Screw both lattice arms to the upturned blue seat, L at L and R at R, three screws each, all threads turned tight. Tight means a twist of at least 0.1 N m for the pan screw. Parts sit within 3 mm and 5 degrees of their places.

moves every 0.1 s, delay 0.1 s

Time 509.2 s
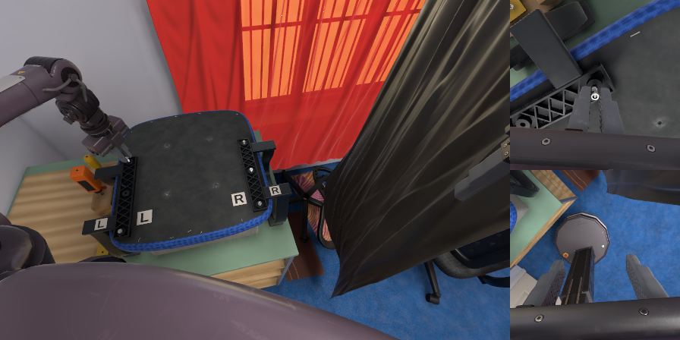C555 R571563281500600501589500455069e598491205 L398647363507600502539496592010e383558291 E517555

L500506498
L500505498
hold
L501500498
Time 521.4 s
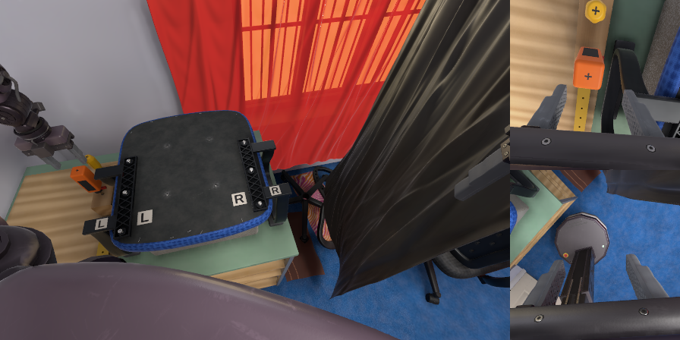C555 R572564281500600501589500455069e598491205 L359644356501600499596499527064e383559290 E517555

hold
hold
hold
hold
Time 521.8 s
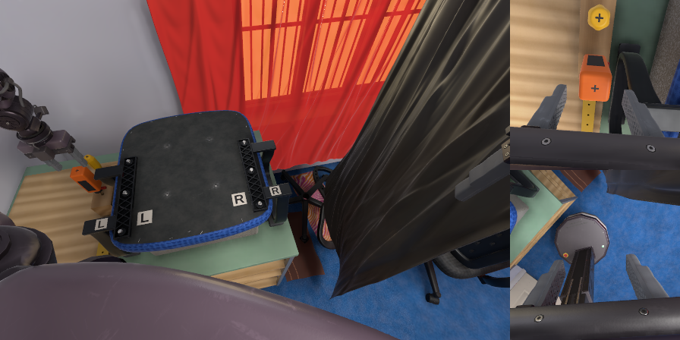C555 R572564280500600501589500455069e598491205 L356649357501600500598499521064e384560291 E517555

L501510498500500501500e502501504
L501520498500501502500
L502524498
L501525497
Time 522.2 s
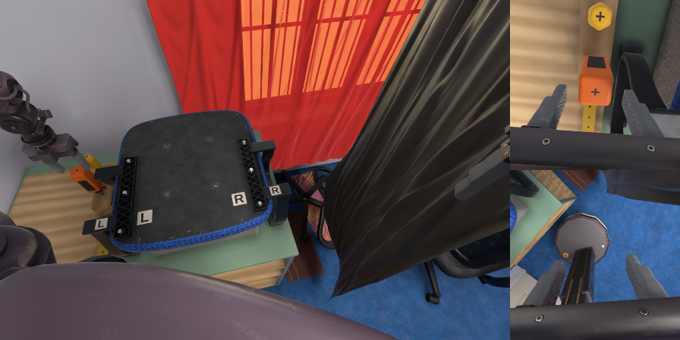C555 R572564281500600501589500455069e598491205 L356652357499600500598501521064e384561292 E517555

L500525497
L501524498
L501522498
L501518498
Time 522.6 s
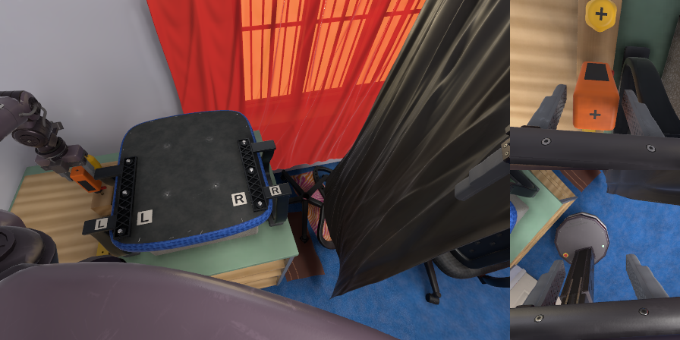C555 R572564281500600501589500455069e598491205 L356665356499600500598501520064e387566295 E517555

L501510499
hold
hold
L501498498500500500460
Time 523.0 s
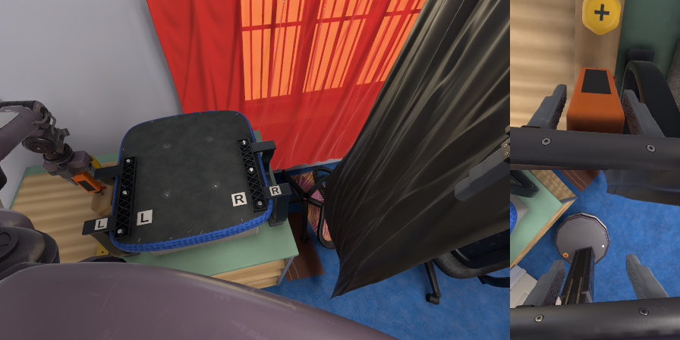C555 R572564281500600501589500455069e598491205 L356670356499600500598501520064e390569297 E517555

L501498498500500500460
L501498498500500500460
L501499498500500500460
L501499498500500500460
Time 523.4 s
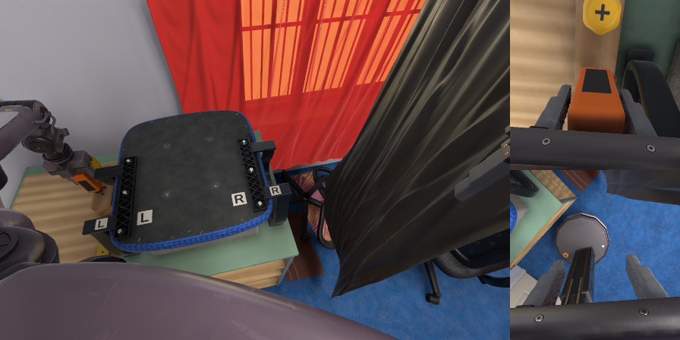C555 R572564281500600501589500455069e598491205 L356670356499600500598501520054e390569297 E517555

L501499498500500500490
L501499498500500500490
L502499498500500500490
hold
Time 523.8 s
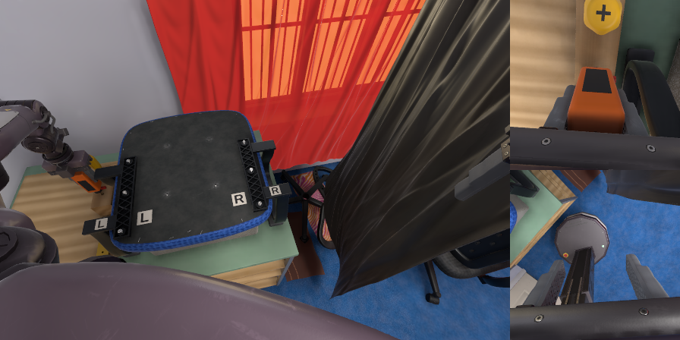C555 R572564281500600501589500455069e598491205 L356670356499600500598501520042e390570298 E517555

hold
L501499498
hold
hold
hold
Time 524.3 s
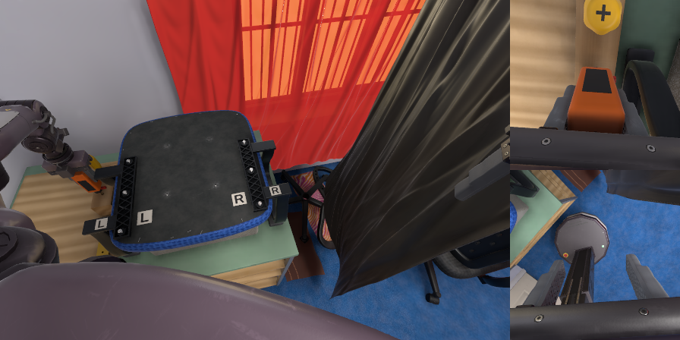C555 R572564281500600501589500455069e598491205 L356670356499600500598501520042e390570298 E517555

hold
L501485498
L501470498
L501455498
L501446497502499500500
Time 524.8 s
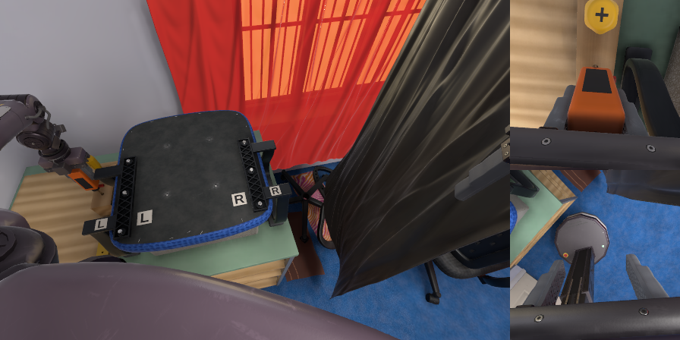C555 R572564280500600500589500455069e598491205 L356664356499600499598501520042e388566295 E517555

L498444495506497496500
L495445493511496493500
L494446492513495491500
L496446491514494491500
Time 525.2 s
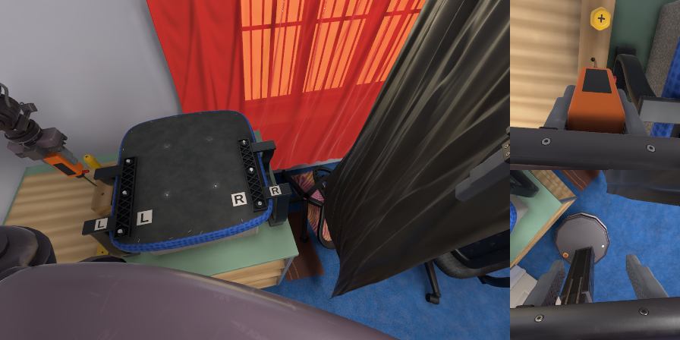C555 R572564280500600500589500455069e598491205 L355641355504600508597494524042e379554282 E517555

L500445491515492489500
L506445492515491486500
L516452494515491482500e495492460
L526461496514492479500
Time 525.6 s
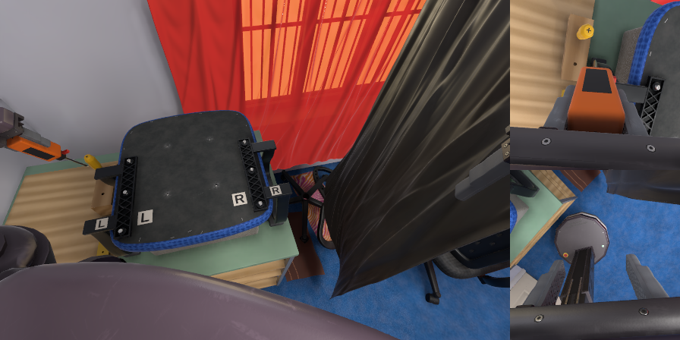C555 R572563281500600500589500455069e598491205 L354621352516595528592476530042e374543263 E517555

L536471500512493477500
L543480504510493476500
L550489508507494476500
L554495511504496477500
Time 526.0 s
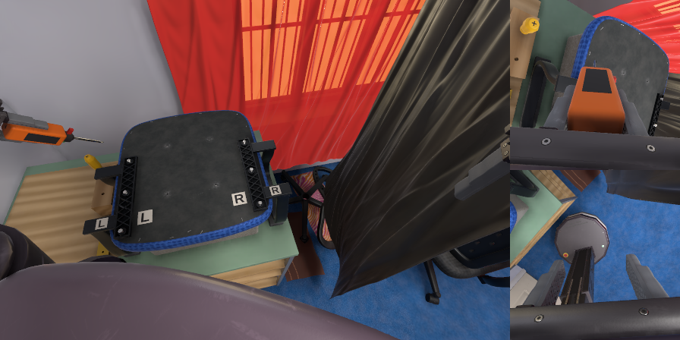C555 R572564281500600501589500455069e598491206 L369605353542575550571438533042e373545248 E517555

L556499514502497480500
L555502515499497483500e501522503
L553503516497498486500e499518511
L552503518496498488500
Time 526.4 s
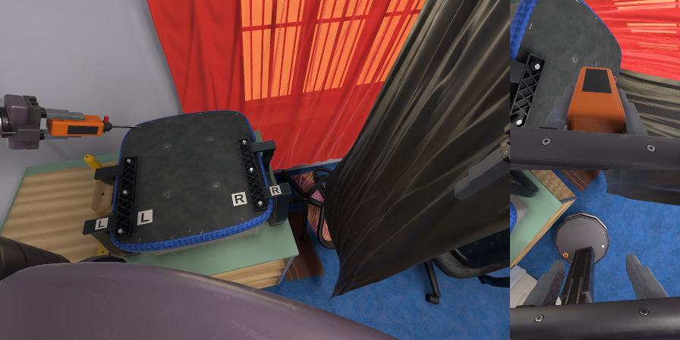C555 R572564281500600500589500455069e598491206 L393606358560558555547419535042e373554246 E517555

L551504518493499490500
L551503518492500493500
L551502518491501495500
L550502518489501497500
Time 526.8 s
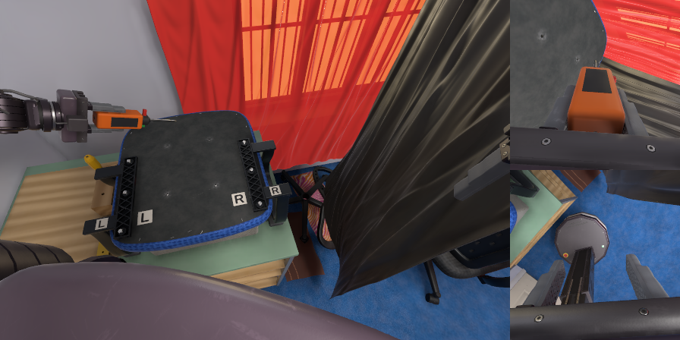C555 R572564281500600501589500455069e598491206 L415608367568554550534416544042e373557255 E517555

L550500517488502500500
L550499515488502503500
L550498514487502505500
L550496512486503507500
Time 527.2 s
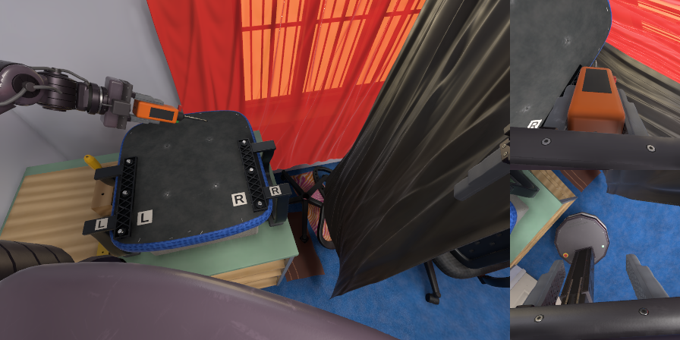C555 R572564281500600500589500455069e598491205 L437609375569561538534426557042e375553273 E517555

L550495511486503510500
L550494509486503513500e538477558
L550493507486502516500
L548492505487502518500
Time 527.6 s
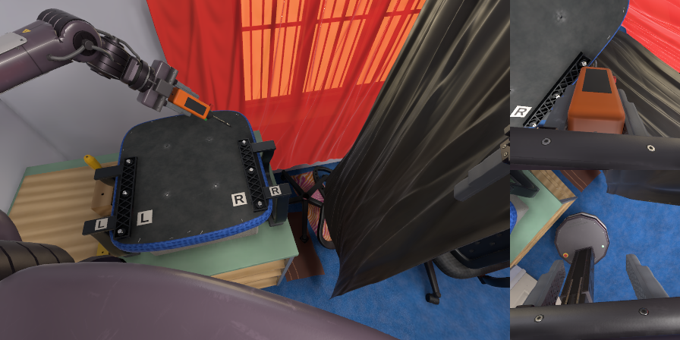C555 R571564281500600501589500455069e598491205 L456608380562575522545443569042e387546297 E517555

L547494501488501521500
L545496499490500524500
L541499497493500525500e584471531
L535501495496499524500e586472519
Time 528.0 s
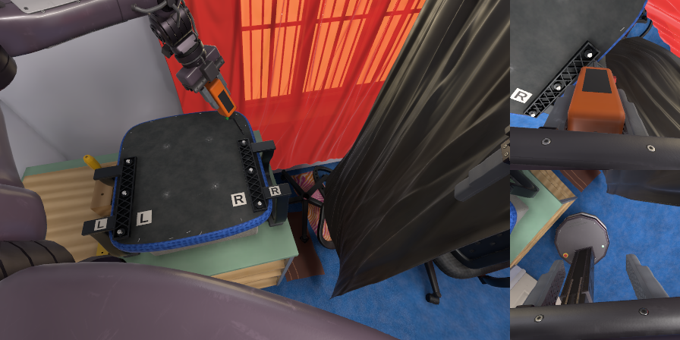C555 R571564280500600501589500455069e597491205 L479606382532595503560478577042e415534318 E517555

L526499495499498520500e573480508
L519498496501499515500e556491502
L509498497501500507500e532498501
L501499498500500502500
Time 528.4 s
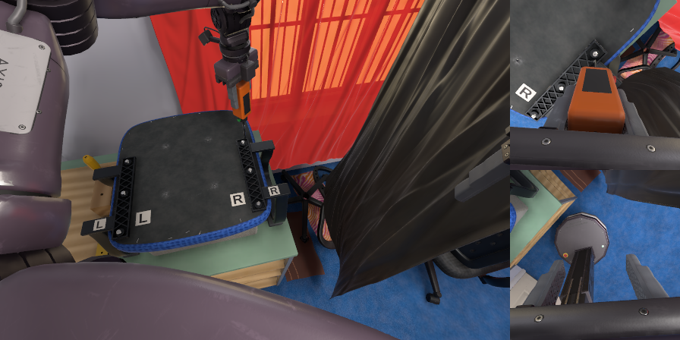C555 R571564280500600501589501455069e596491204 L490606381501600500562500579042e444524322 E517555

L496499499
hold
hold
L497502500
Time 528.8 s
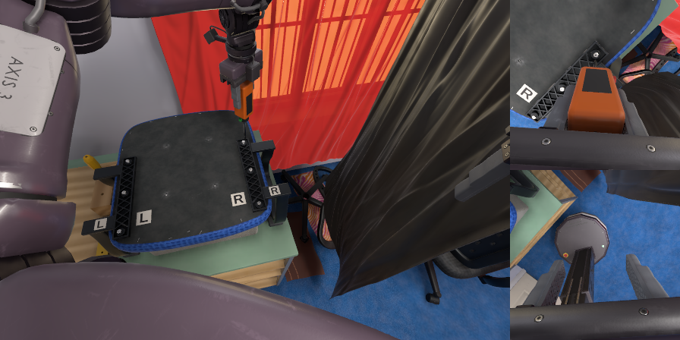C555 R571563280500600501589500455069e597491204 L492606381499600499562501579042e447524322 E517555

L494504501
L493505501500500499500
L494505500
L496504499
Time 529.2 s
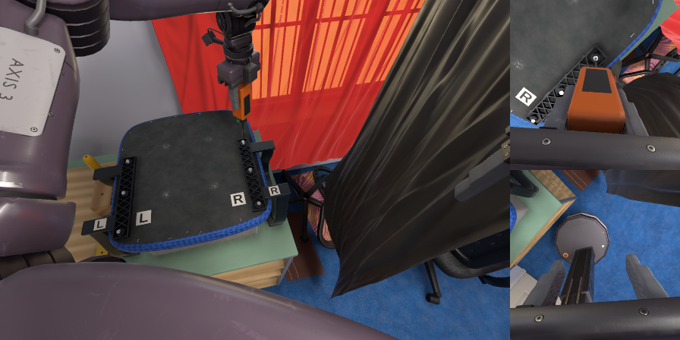C555 R571564280500600501589501455069e597491205 L490608382500600500562501579042e445525323 E517555

L498503499
L500503498
L500505498
L500507499
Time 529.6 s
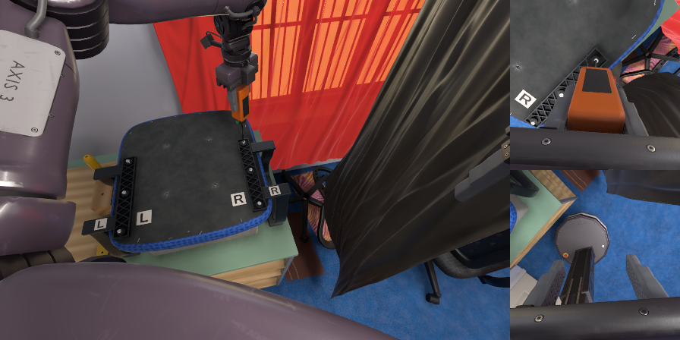C555 R571563280500600501589500455069e597491205 L489610383501600499562500579042e445526323 E517555

L499509499
hold
L498510498
hold
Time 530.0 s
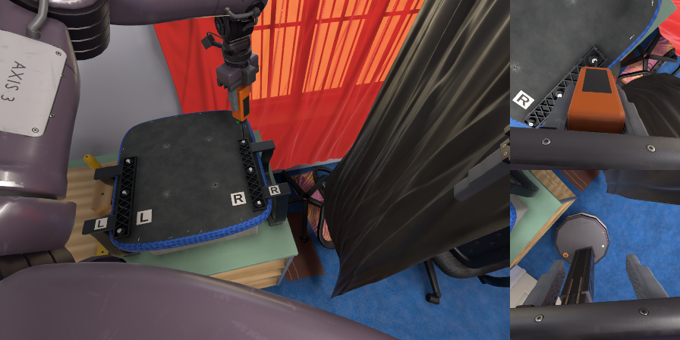C555 R571564281500600501589501455069e597491206 L489610384500600501562499579042e445526324 E517555

hold
L498510499
hold
hold
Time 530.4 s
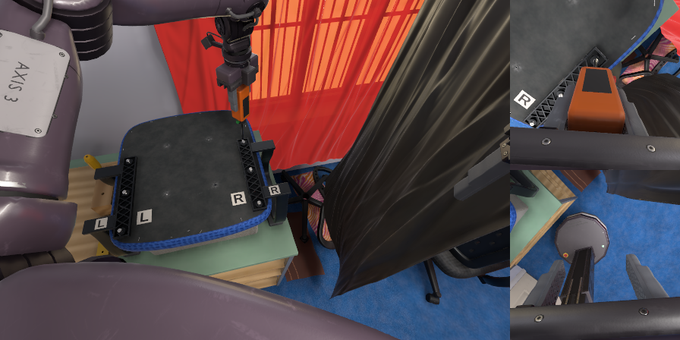C555 R571564281500600501589501455069e597491206 L489610384500600501562500579042e446527325 E517555

L497510498
hold
L499510499
hold
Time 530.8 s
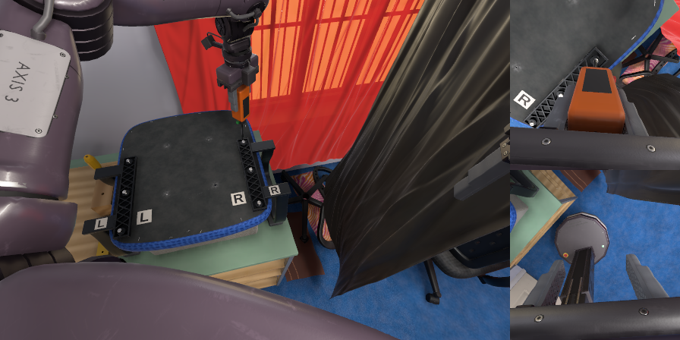C555 R571564281500600501589501455069e597491206 L489610384500600500562500579042e446527325 E517555

L497510498
hold
L499510499
hold
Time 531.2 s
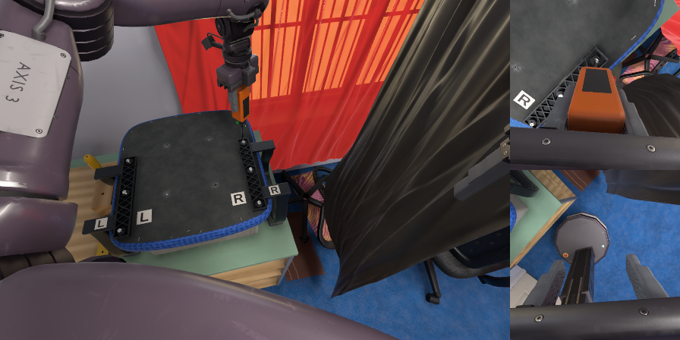C555 R571564281500600501589501455069e597491206 L489611384500600500561500579042e446527325 E517555

L497510498
L497510499
hold
hold
